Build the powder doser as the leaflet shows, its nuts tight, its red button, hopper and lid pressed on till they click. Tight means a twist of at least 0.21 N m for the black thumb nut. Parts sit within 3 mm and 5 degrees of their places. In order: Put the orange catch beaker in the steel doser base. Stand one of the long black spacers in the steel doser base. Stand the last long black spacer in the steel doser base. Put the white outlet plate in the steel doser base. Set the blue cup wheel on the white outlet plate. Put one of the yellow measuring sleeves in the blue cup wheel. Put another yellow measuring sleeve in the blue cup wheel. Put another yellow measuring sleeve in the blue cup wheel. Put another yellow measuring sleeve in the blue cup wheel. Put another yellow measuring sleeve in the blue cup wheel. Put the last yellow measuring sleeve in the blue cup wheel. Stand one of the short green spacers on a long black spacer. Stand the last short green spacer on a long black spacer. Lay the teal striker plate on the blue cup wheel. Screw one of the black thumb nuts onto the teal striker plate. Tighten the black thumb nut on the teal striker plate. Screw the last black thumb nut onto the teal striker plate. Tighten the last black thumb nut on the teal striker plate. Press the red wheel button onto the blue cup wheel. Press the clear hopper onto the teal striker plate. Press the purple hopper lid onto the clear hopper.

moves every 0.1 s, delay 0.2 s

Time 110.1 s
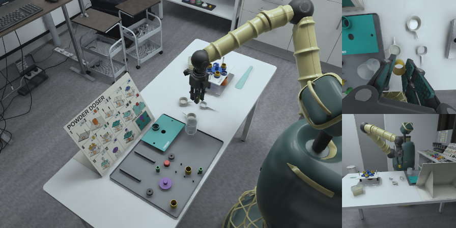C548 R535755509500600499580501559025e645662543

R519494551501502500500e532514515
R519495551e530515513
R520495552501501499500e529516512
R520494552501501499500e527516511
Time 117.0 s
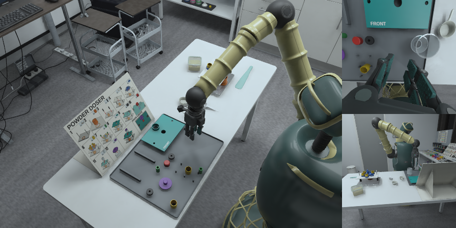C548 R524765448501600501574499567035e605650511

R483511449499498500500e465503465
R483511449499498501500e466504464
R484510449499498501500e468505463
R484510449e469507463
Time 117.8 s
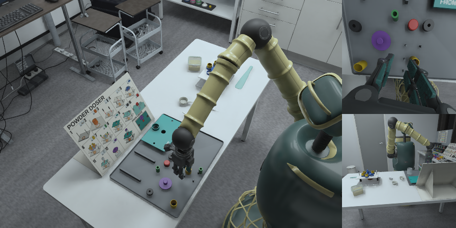C548 R509774403501600501570499572035e576654478

R485510454499498501500e478513465
R488508464e484510473
R492505476
R496502489
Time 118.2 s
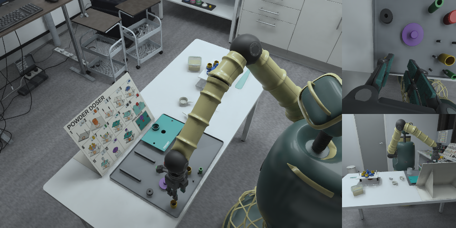C548 R503779383501600501568499573035e567660462

R499500497
hold
hold
R499508500
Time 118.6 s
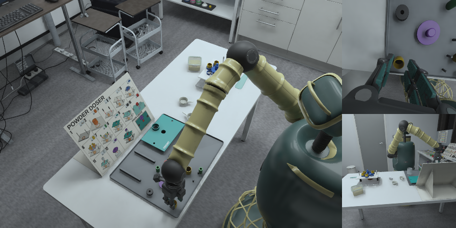C548 R502779378500600501568500573035e566660460

R499516500
R500517500
R500514500e494507499
R500508500
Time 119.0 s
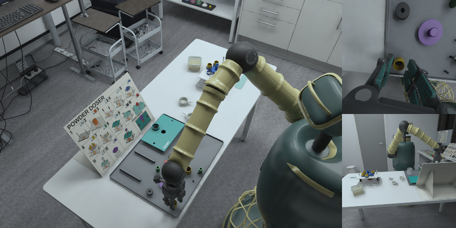C548 R501784378500600500568500573035e564662458

hold
hold
R500499500500499500484
R500500500
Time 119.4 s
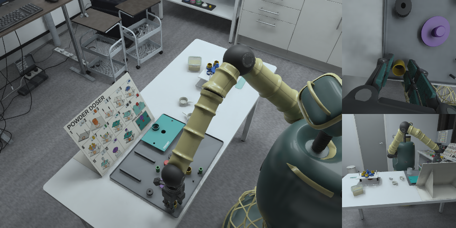C548 R501787378500600500568500573035e563663459

hold
hold
R500498500
R500491501500501500500
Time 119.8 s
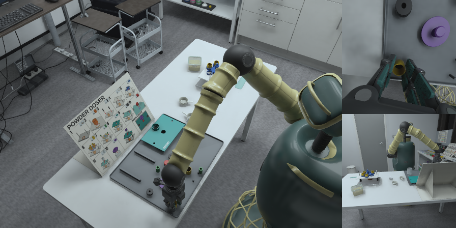C548 R501787378500600500567500574026e563663459

R501483503500501500490
R505481511500501500500
R509483521500502500500e514489520
R513486532500502500500e517488528
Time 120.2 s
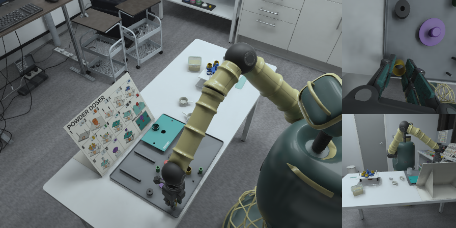C548 R502782379500600500568500573026e566660461

R515488540500503499500e521487532
R517489545500503499500e524487535
R518489547501503500500e527488537
R518488548501503500500e529488537
